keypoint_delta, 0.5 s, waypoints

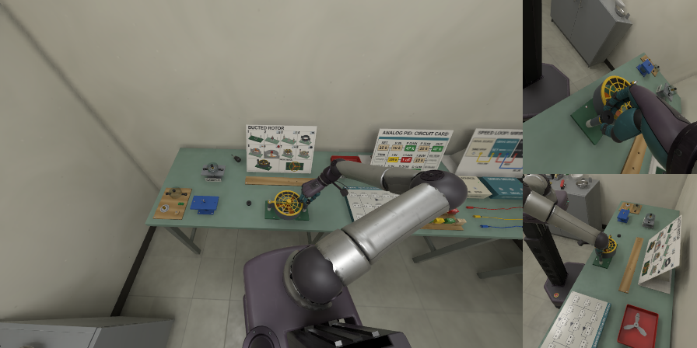R 236 784 437, 1 100 0, -95 1 -31, 22, tips 15 27 124, 24 63 126, 6 64 125, -9 40 59, -21 40 53. Base. Head -10 52. Camera 902, 0 79 62, 100 0 0

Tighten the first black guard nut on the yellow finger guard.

R501500501473500463524499536t502517495i498491497m500493498r499502497l500502498 B500500500 E501499
